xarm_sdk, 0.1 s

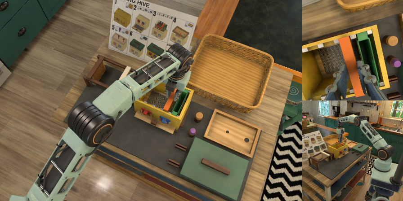R 592 -335 181, 0 0 -100, -27 -96 0, 21. Base. Camera 118 -334 1131, 41 8 -91, 18 -98 0
arm.set_servo_cartesian([592.0, -334.9, 181.1, -179.9, 0.0, -15.5])
arm.set_gripper_position(131)
base.move(0.0, 0.0, 0.0)

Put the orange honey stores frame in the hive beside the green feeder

arm.set_servo_cartesian([591.8, -334.0, 179.1, -179.9, -0.1, -15.5])
arm.set_gripper_position(0)
base.move(0.1, 0.1, 0.0)
